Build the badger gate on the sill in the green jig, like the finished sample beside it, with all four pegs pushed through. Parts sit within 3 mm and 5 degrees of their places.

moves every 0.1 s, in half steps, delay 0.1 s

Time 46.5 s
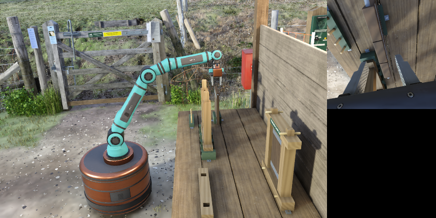C522 R588679781498597476600500493052

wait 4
R498496498
R498496496
hold
hold
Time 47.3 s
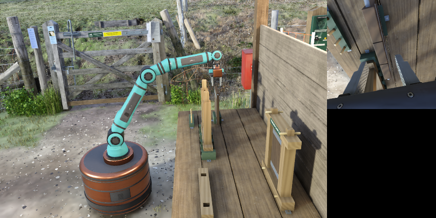C522 R589680781498597476600500493052

hold
hold
R496518498
R496540496
R496556494
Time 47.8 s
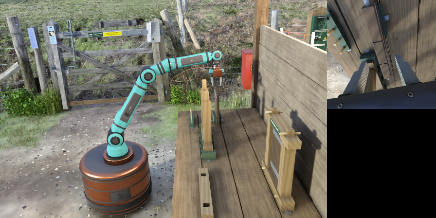C522 R589680781498597476600500493052

R496558494
R496546496
R496532496500500498500
R496518498
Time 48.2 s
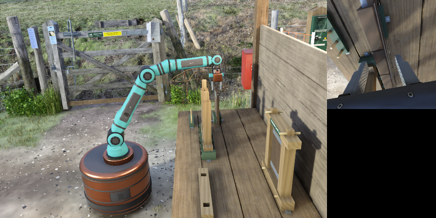C522 R588689780498597476600500493052

hold
hold
R498498500500500500460
R498496498500500500460
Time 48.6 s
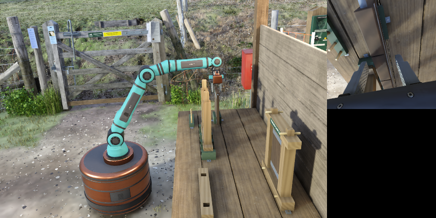C522 R588692780498597476600500493052

R498496498500500500460
R498496498500500500478
R498492498
R496474498
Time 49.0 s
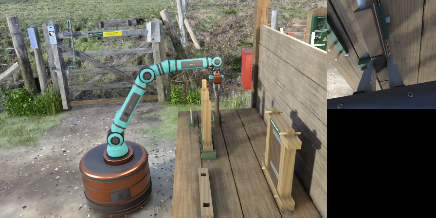C522 R588692780498597476600500493021

R496450498
R496422500
R496402500
R498388502
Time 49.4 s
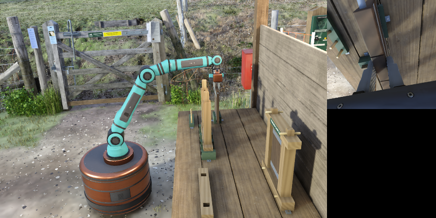C522 R588687780498597476600500493021

R496384496
R493394464
R489410427
R486432389
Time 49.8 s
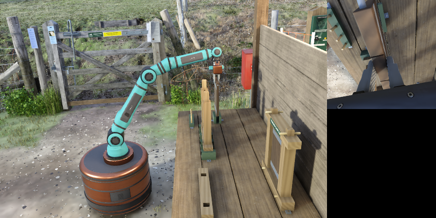C522 R588671779498597476600501493021

R483450369
R484468359500500500500
R484478355
R484484353
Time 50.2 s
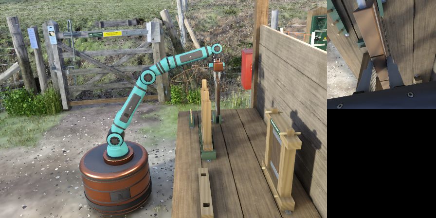C522 R586663761498597476600500493021

R482486353
R480488353
R478490353
R478490353
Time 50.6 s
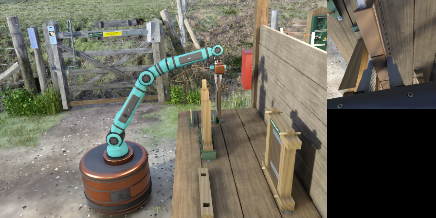C522 R584662738498597476600501493021

R478490353
R476492353
R472492354
R466492356
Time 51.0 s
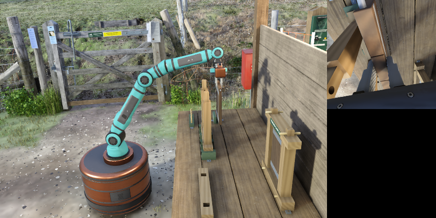C522 R581662715498597476600501493021

R461492362
R454494383
R447494407500500498500
R446492442
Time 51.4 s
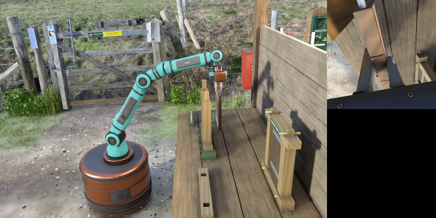C522 R576662693498597476600501493021

R450490469
R459490491
R472494500
R482494503
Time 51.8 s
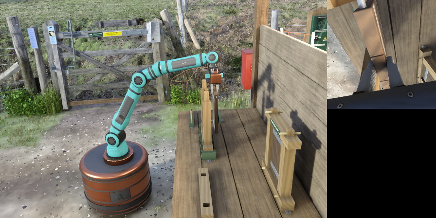C522 R569662686498597476600500493021

hold
hold
hold
hold
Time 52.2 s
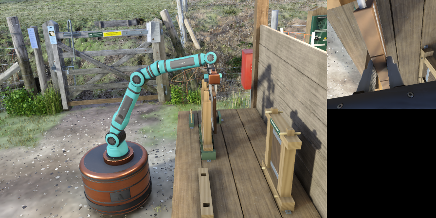C522 R567662686498597476600500493021

hold
R496492502
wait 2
R478492502
R458494503
R438496504
R430496505
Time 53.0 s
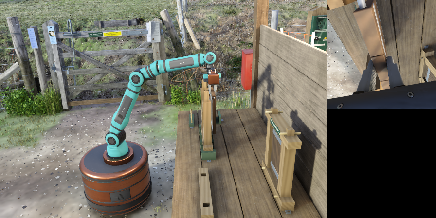C522 R565662686498597476600500493021

R438502504
R454508503
R470510502
R484512501
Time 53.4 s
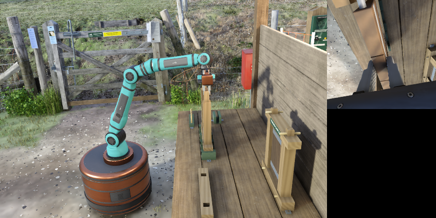C522 R556663687499597476600500493021

R492516501
R494520500
R496520500
R496518500
